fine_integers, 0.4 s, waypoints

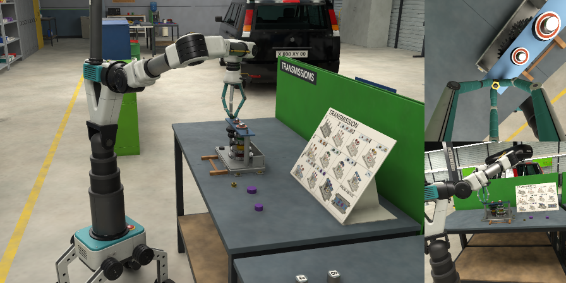R 423 -428 174, 0 1 -100, -94 35 0, 11, tips 0 -11 199, 10 9 198, -11 3 199. Base. Camera -876 -1722 665, 64 70 -32, 74 -67 0
42285,-42805,17424,-17835,25807,69,1138,0,-1134,19932,984,874,19818,-1149,257,19937,0,0,0

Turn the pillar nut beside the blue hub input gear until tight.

42011,-43217,17530,-2914,31301,1,1090,0,893,19175,-305,-731,19024,1542,-837,18721,-43,-19,-7
